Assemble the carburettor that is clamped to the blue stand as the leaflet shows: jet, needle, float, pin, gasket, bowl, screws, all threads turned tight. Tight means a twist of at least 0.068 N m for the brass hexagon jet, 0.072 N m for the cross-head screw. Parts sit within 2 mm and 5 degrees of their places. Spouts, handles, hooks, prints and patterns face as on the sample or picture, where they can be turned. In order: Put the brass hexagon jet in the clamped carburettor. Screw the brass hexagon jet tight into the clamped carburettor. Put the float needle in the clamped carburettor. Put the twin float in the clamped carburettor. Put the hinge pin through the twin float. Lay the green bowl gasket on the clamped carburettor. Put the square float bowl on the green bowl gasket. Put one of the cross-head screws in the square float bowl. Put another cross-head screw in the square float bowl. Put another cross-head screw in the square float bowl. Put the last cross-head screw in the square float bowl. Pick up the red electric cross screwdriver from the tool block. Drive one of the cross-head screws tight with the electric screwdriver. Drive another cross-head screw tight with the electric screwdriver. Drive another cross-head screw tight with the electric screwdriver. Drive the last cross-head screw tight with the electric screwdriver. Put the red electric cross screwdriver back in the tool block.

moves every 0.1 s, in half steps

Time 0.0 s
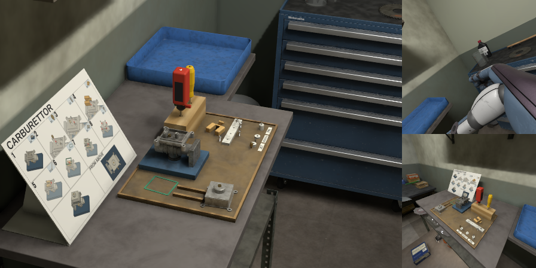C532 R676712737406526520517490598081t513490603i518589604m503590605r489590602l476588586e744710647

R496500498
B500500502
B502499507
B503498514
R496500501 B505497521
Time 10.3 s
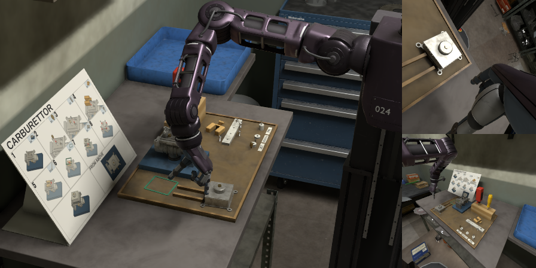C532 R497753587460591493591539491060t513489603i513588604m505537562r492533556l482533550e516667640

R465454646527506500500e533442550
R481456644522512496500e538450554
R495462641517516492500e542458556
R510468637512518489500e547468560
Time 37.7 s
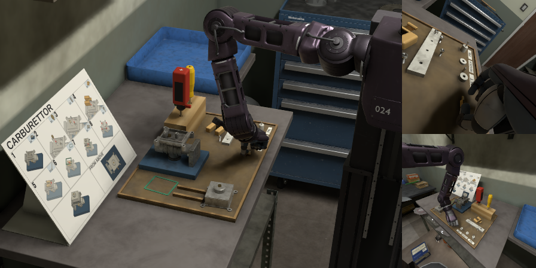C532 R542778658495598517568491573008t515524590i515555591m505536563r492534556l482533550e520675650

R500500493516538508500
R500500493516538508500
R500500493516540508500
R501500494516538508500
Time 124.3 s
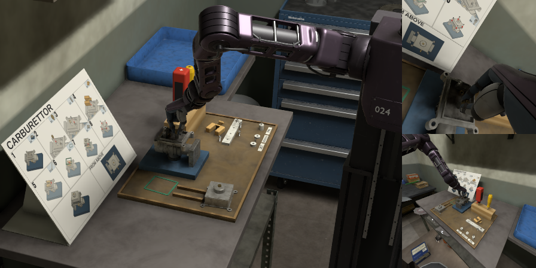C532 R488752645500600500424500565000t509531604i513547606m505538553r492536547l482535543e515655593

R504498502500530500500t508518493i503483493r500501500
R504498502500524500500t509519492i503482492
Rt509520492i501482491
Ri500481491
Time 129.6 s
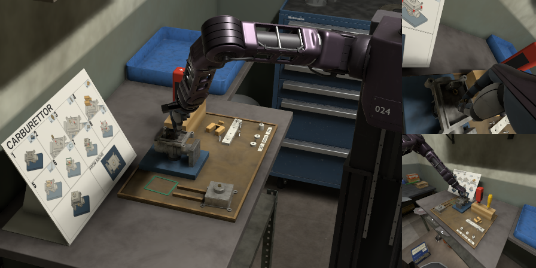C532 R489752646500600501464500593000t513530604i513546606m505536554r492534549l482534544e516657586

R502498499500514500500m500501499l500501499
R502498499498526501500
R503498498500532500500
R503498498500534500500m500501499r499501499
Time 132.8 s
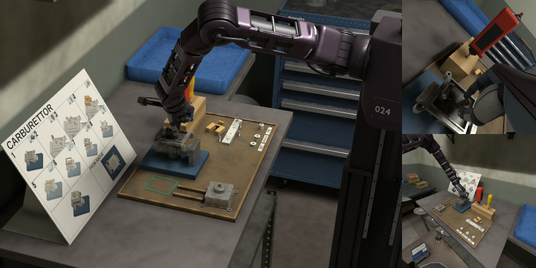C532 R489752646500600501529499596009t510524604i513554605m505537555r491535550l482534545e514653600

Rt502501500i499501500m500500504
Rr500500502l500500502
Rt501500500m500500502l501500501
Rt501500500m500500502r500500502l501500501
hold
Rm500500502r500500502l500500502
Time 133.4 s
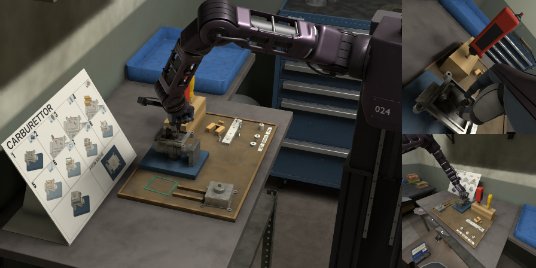C532 R489752646500600501529499596008t512525604i513554605m505536560r491535554l482533549e514653600

R504498499500496500500t500502500i500498500m500500502r500499502
R504498499498482501500t501509498i502491498m500500501r500499500l501500500e501494502
R503498498498470501500t500503499i500497499m500500501r500500501l501500500
R503498498498462501500t500498500i500502500e504492492
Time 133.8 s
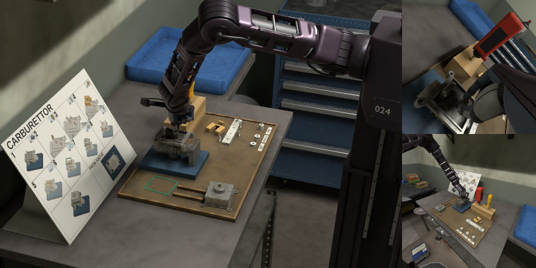C532 R489752646500600500516500599002t513529604i513550604m506536562r491534555l482533550e514652600

R504498499500462500500r500500501
R504498499500462500500t500497501
R503498500500462500500
R502498499500462500500
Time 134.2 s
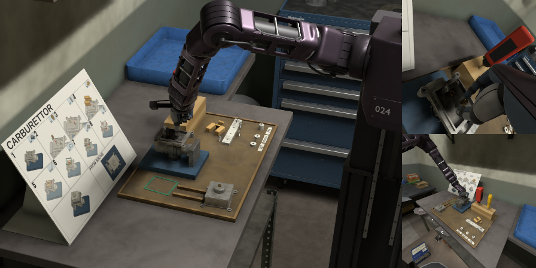C532 R489752646500600500490500600007t513525605i513553605m506536562r491534556l482533550e515652595

R503500498500462500500
R503500498500464500500t500501500
R503498498500468500500e505524464
hold
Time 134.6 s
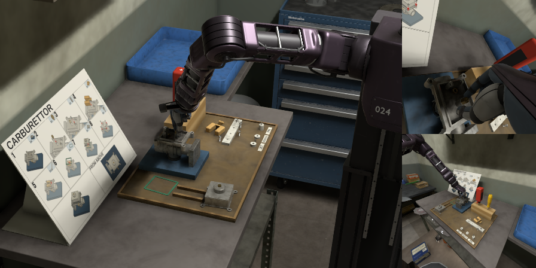C532 R489752645501600500468501595007t513526605i513553605m506536562r491534556l482533550e517657585

hold
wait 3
R502500499
hold
R502500499
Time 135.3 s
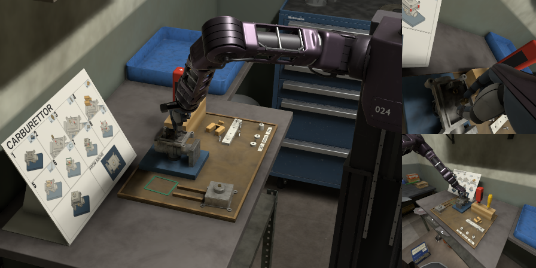C532 R489752645500600500467500595006t513526605i513553605m506536562r491534556l482533550e517657585

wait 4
R501498502
hold
hold
R502500499
hold
Rt500505500i500497501
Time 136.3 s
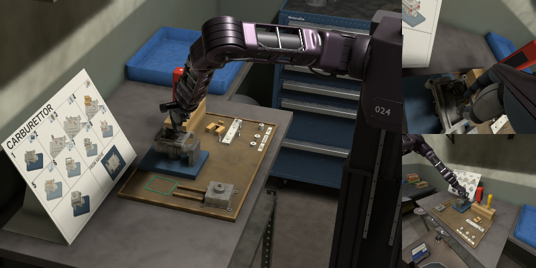C532 R489752645500600500467500595006t513526605i513553605m506536562r491534556l482533550e517657585

hold
Rt500505500i500496500
Rt500505500i501493500
Rt500501500
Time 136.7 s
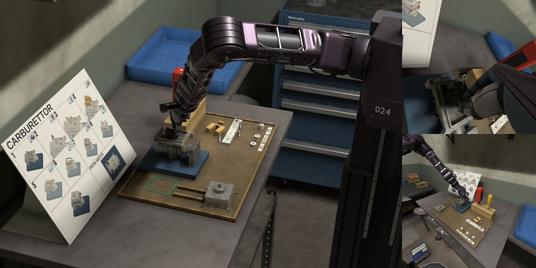C532 R489752645500600500467500595000t513530605i513549606m506536562r491534556l482533550e517657585

Rt500505498i501494498
Rt501516494i502485493m500500498r500500498l500500498
Rt503525488i504477487m500500497
Rt503526487i505476487r500500497
Rt503527487i505475487m500500497l501500498
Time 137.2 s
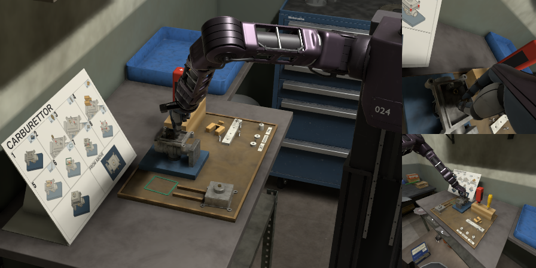C532 R489752645500600500467500595000t513532604i514548605m506537559r492534553l482533548e517657585

Rt503526488m500500497r500500498
Rr500500498l501500498
Rm500500497r500500498l500500498
hold
Rm500500498r500500498l500500498
Rm500500498r500500498
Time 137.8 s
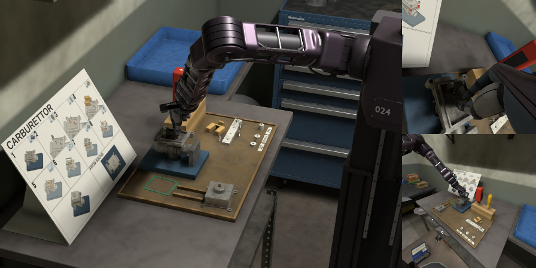C532 R489752645500600500467500595000t513532604i513548605m506537555r492533550l482533545e517657585

R503496500
hold
Rm500501499r500501499l500501499
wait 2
R503498500498510501500
R503498500498522501500t502526487r500501499l500501499
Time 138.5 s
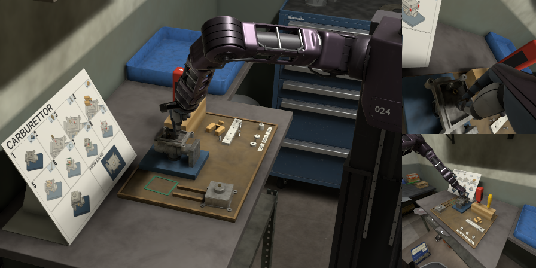C532 R489752645500600500469501595000t514532604i514548605m506538553r492534548l482534543e517657586

R503498500500530500500
R503498500500532500500e494482535
R503498500500532500500
R503496500500532500500r499501500e493482548
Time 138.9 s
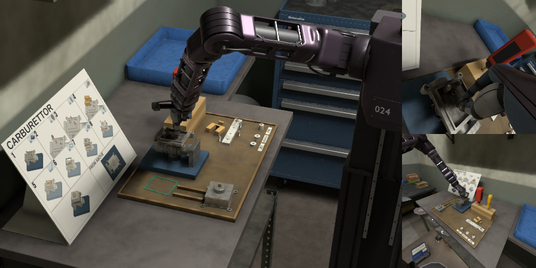C532 R489752645500600499489501599000t511532604i514548605m506538553r492535547l482535542e516653591

R503496500500530500500
R504498499500530500500e494486549
R506498501500530500500t507525488
R504496499500532500500e495492554
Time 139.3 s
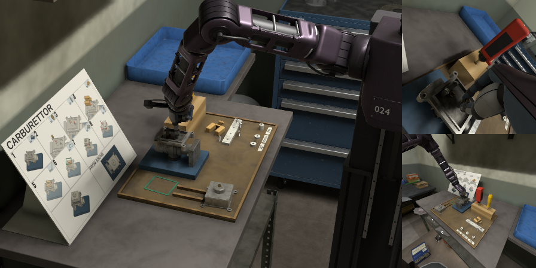C532 R488752645500600499507501600000t510533604i514547605m506538553r491536547l482535542e515651599

R506496501500532500500
R504498499500530500500t508526487i504476487e496500551
R504496499500518500500
R506496498500508500500
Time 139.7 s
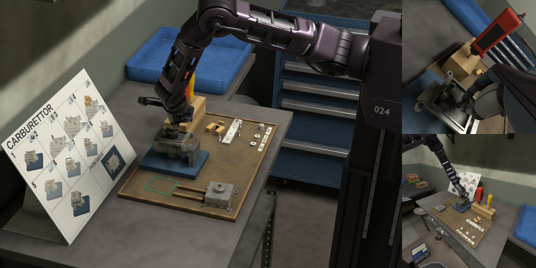C532 R488752646500600500528500596000t508533604i515546605m506538553r491536547l482535542e514650607

Rt511526487
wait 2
R504498499
hold
Rt512526487i504477488
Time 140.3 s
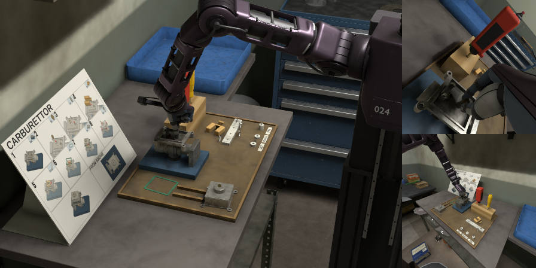C532 R488752646500600500529500596000t509532604i515547605m506538553r491536547l482535542e514650608

hold
Rt508517494i502485494
Rt502503499i501497499
Rt500498500i500502500
Rt499496500i498504500
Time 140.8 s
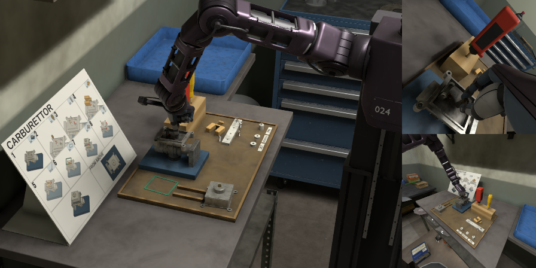C532 R489752646500600500529500596000t509531604i516548606m506538553r491536547l482535542e514650608

Rt500493500i499506500m500500501r500499501l500500501
R502498499t502494500i498506500m500499505r500499504l501498502
Rt503496500i498503500m500500505r500499503l500499503
Rt502499500m500500505r500499506l500499505
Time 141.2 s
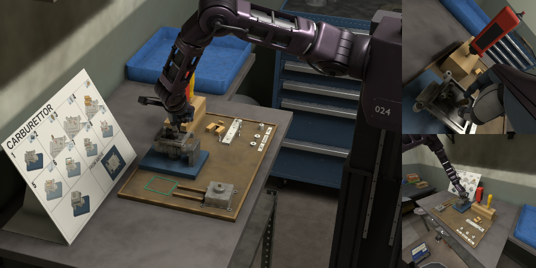C532 R489752646500600500529500596009t511524604i514554606m506537557r491535550l482534544e514650608

Rt502500500m499500504l500499504
Rm500499503
Rm500499503r500500502l501499502
Rm500500502
hold
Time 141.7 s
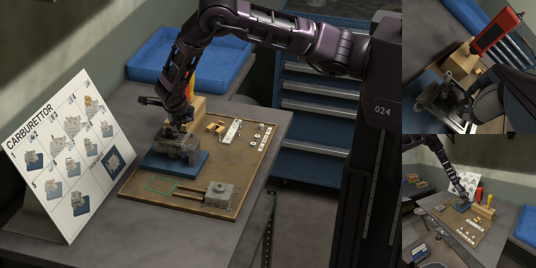C532 R489752646500600500529501596008t512524604i513554606m505536562r491534555l482532549e514650608

R502498499500502500500t500501500i500499500l500501501
R502498499500514500500e498504524
R504498499500528500500
R504498499500540500500
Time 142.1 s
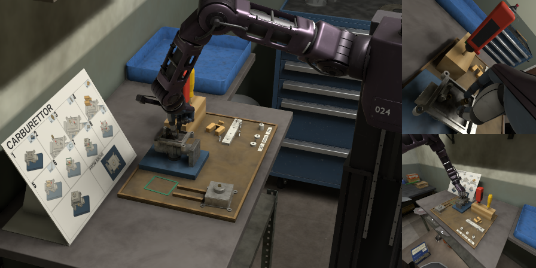C532 R489752646500600500540500592007t513525604i513553606m505537562r491534555l482533550e514650611

R503498500500544500500
R502500499500544500500
R502500499500544500500e496520538
R503500498500544500500e496522545
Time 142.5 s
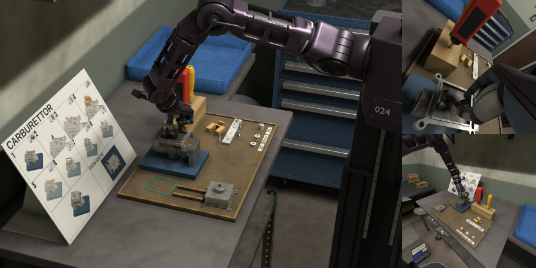C532 R489752646500600500562500579007t513525604i513553606m505537562r491534555l482533550e513653616

R504498499500544500500
R503500500500544500500
R502498499500544500500
R502500499500542500500
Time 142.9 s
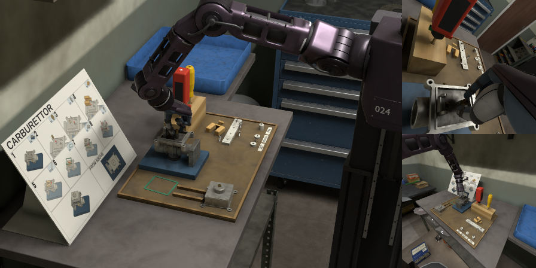C532 R489752646500600500584500554007t513525604i513553606m505537562r491534555l482533550e513657623

R502498499500542500500
R502498499500544500500
R503498498500544500500
R504500499500542500500
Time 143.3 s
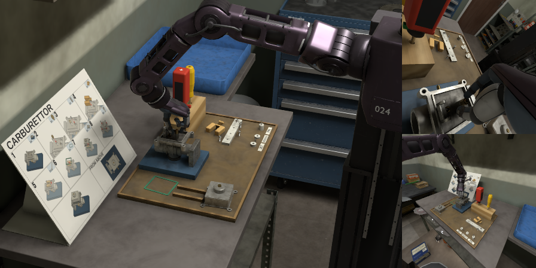C532 R489752645500600500596500527007t513525604i513553606m505537562r491534555l482533550e513661627

R504500499500544500500
R503498500500540500500
R501498502499530498500
hold
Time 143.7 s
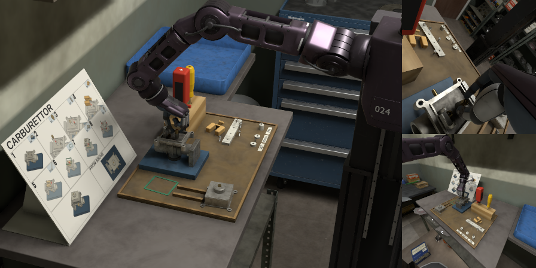C532 R489752646501600499600499504007t513525604i513553606m505537562r491534555l482533550e514664632

hold
hold
hold
hold
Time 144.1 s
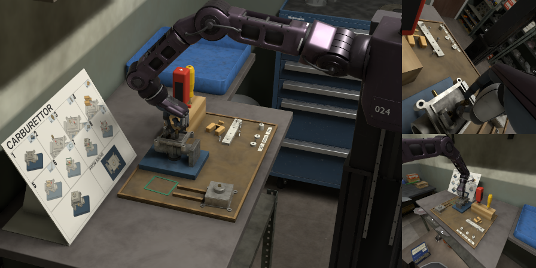C532 R489752646501600499600499503007t513525604i513553606m505537562r491534555l482533550e514664632

R503500498501484502500
R503500498500468503500
R503498498498456501500
R502496496500456500500
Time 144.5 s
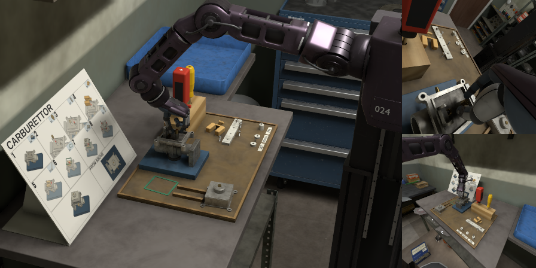C532 R489752646500600499597500524007t513525604i513553606m505537562r491534555l482533550e514662631

R502498496501456502500
R503500498501456502500
R503498498500456500500
R502498499500458500500
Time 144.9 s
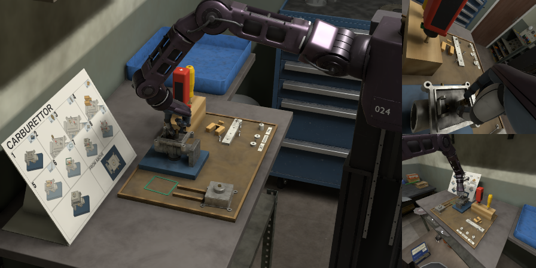C532 R489752646500600499586500551007t513525604i513553606m505537562r491534555l482533550e514659628

R502498499501458502500
R503500498501458502500
R503498498500456500500
R502498499500456500500
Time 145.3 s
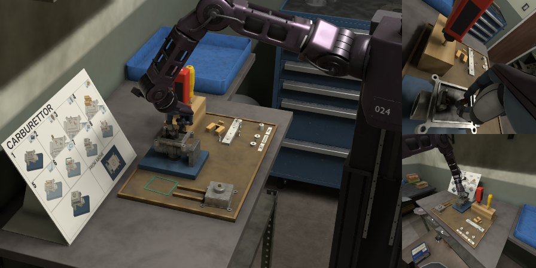C532 R489752645500600499568501574007t513525604i513553606m505537562r491534555l482533550e514655625

R502498499500456500500
R503498500501456502500
R504498499501458502500
R503498498500458500500
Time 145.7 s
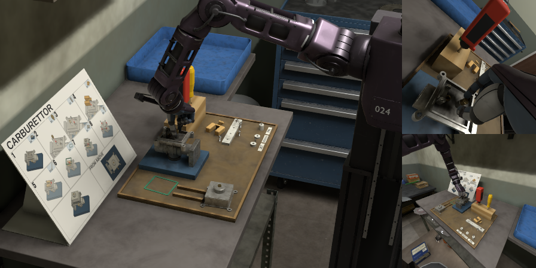C532 R489752645499600500544501590007t513525604i513553606m505537562r491534555l482533550e515651622

R503498498500458500500
R502498499500456500500
R502500499501456502500
R502500499501456502500
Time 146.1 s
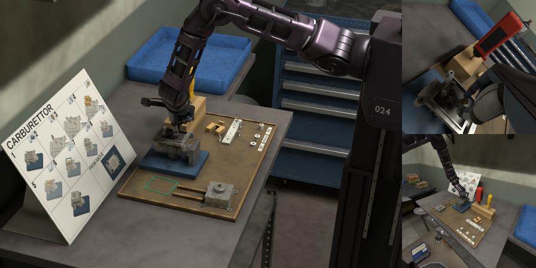C532 R489752645500600499519501598007t513525604i513553606m505537562r491534555l482533550e515648618

R502500499500458500500
R502498499500458500500
R501498502501458502500e501498454
R503498500501456502500
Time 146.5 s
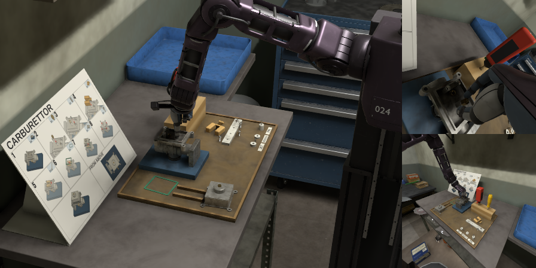C532 R489752646499600500487500599007t513525604i513553606m505537562r491534555l482533550e516646611

R503498498500456500500e502498479
R503498498500458500500e506486551
R503498500498456501500e510482603
R502500503498456501500e512488603
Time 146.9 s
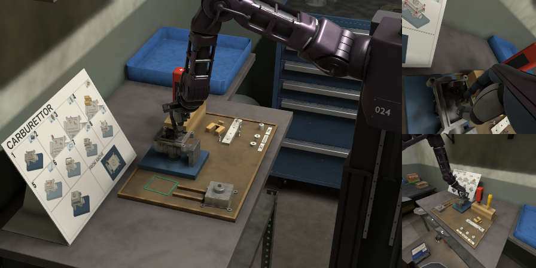C532 R489752645500600499459501591007t513525604i513553606m505537562r491534555l482533550e517644616

R501500502500456500500e514496585
R500500497501456502500e514500569
R501498494501456502500e516502568
R502500496501456502500e517504562
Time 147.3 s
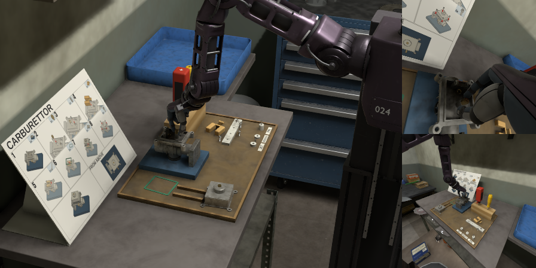C532 R489752645499600499434500575007t513525604i513553606m505537562r491534555l482533550e520643631

R502500499500456500500e518504561
R502500499500456500500e520506557
R502498499501456502500e523504558
R502498499501456502500e525506556
